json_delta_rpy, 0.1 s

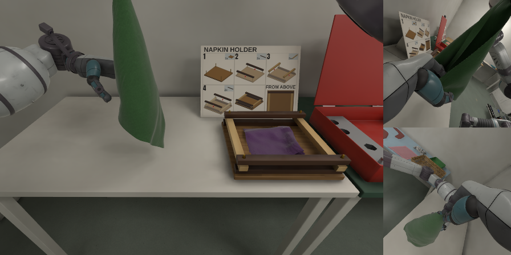R 736 142 481, 0 0 -100, -17 99 0, 0, tips 20 52 154, 31 67 155, 6 64 156. L 727 205 218, -80 -42 -43, -46 89 0, 26, tips 21 -35 153, 30 -80 155, 6 -81 154. Base. Head 0 35. Camera 269 0 433, 81 0 -58, 0 -100 0

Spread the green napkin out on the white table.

{"left": {"position": {"x": 1.1, "y": 0.6, "z": 0.6}, "grip": 0.15, "thumb": {"thumb_x": 0.1, "thumb_y": -1.1, "thumb_z": 0.0}, "index": {"index_x": 0.0, "index_y": 1.8, "index_z": 0.1}, "middle": {"middle_x": 0.0, "middle_y": 1.1, "middle_z": 0.0}}}
